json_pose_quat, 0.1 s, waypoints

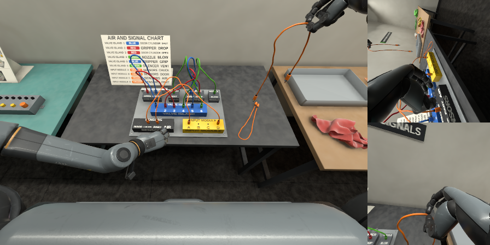R 604 -375 505, 32 33 -89, 91 -36 19, 0, tips 17 35 108, 24 50 109, 6 45 64, -14 42 56. L 411 117 138, 67 12 -73, -23 97 -6, 24, tips 17 -26 123, 25 -67 125, 6 -68 124, -14 -68 121. Base. Head 0 57. Camera 120 0 714, 54 0 -84, 0 -100 0
{"right": {"position": [0.604, -0.375, 0.505], "rotation": [0.042, -0.792, -0.564, -0.230], "gripper": 0.000, "thumb": [0.017, 0.035, 0.108], "index": [0.024, 0.050, 0.109], "middle": [0.006, 0.045, 0.064], "ring": [-0.014, 0.042, 0.056]}, "left": {"position": [0.411, 0.117, 0.138], "rotation": [0.366, -0.118, 0.923, 0.016], "gripper": 0.024, "thumb": [0.017, -0.026, 0.123], "index": [0.025, -0.067, 0.125], "middle": [0.006, -0.068, 0.124], "ring": [-0.014, -0.068, 0.121]}, "base": [0.000, 0.000, 0.000], "head": [-0.001, 0.999]}

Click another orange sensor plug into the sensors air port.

{"right": {"position": [0.574, -0.365, 0.485], "rotation": [0.082, -0.788, -0.585, -0.174], "thumb": [0.018, 0.043, 0.105], "index": [0.024, 0.045, 0.106], "ring": [-0.013, 0.043, 0.056]}, "left": {"position": [0.412, 0.118, 0.138], "thumb": [0.017, -0.027, 0.123], "ring": [-0.015, -0.068, 0.121]}}
